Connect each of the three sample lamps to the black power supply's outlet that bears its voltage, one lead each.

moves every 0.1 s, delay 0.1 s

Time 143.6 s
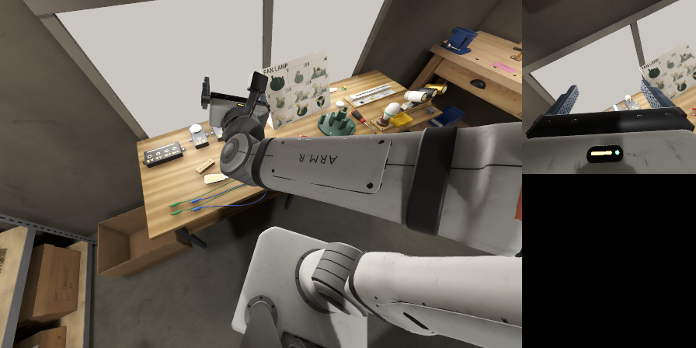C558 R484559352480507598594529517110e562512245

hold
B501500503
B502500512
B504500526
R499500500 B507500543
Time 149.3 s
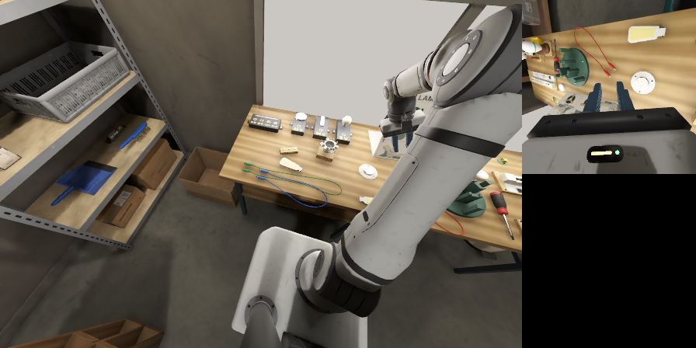C558 R633625356543585469415549518026e569525303

R528532471507535510500
R525531472506535510500
R523530475506535511500
R521529477507535511500
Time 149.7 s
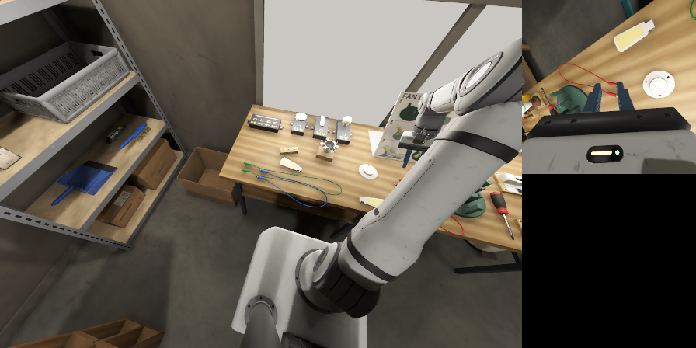C558 R644638344513592464428534561026e584532305

R520528478507535510500
R519527481507535510500
R518526483507535511500
R517524486507535511500
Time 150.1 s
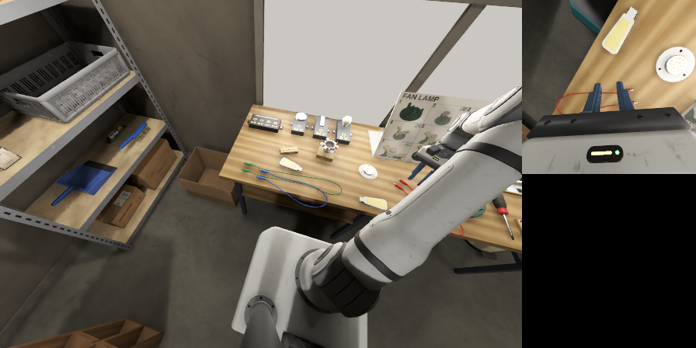C558 R652649336482595475463518591026e600540303

R517522489508534511500
R517520493508534512500
R517518495508534513500
R517516499509534513500
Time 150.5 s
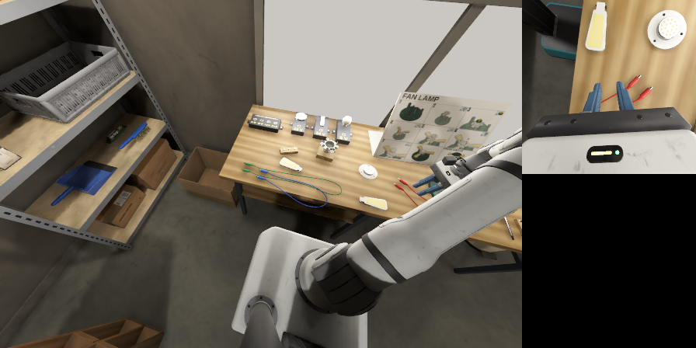C558 R659658331460592499509505600026e614549297

R517514503509533513500
R516511508510532514500
R516508512510531514500
R513505515509526513500
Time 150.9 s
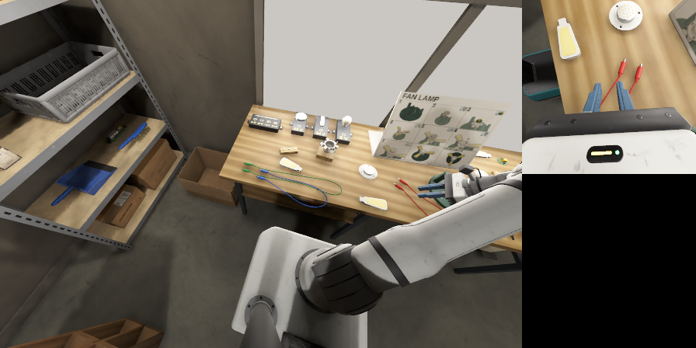C558 R665663333450581531552499586026e625558289

R509502516508521511500
R505500516506515508500
R502499512504510505500
R501499506502505503500
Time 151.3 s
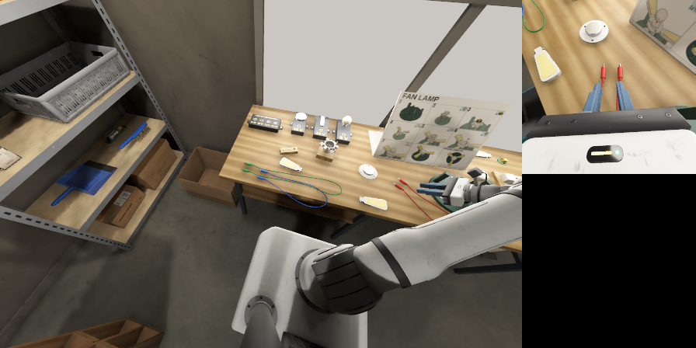C558 R669664339451570552573500568026e630563286

R500500502
hold
hold
hold
R494503501501500499500
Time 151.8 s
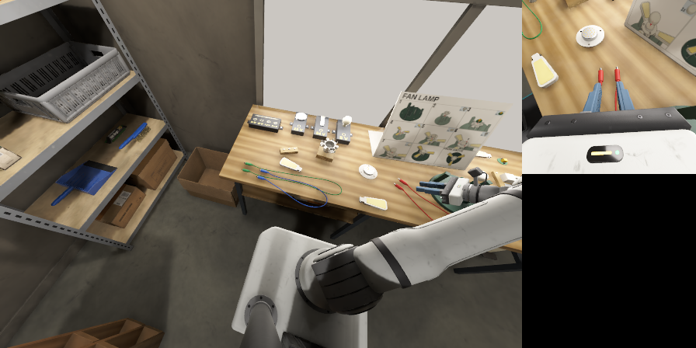C558 R669664340451568555575500566026e630564286

R488506504501501499500
R482510507
R480512508500502500500
R481515509500503500500
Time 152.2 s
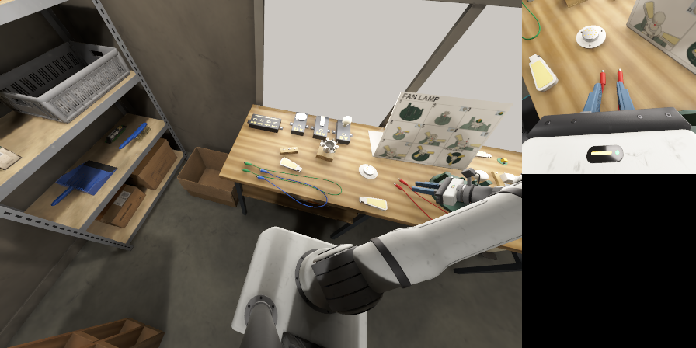C558 R665667341452568556576499566026e629563287

R483516508
R488516506
R493514504
R497510502
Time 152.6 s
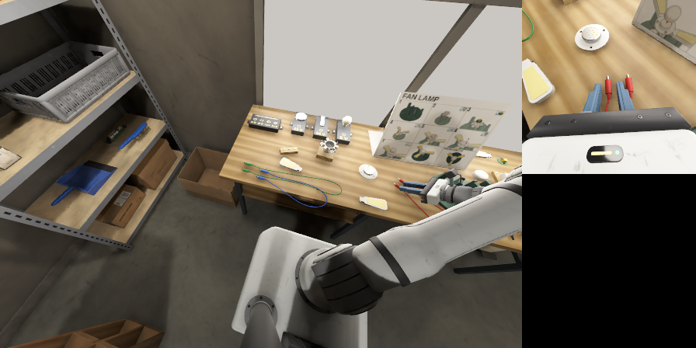C558 R658673345454568557577499564026e628563290

R499506501
hold
hold
R500504501500500500474
hold
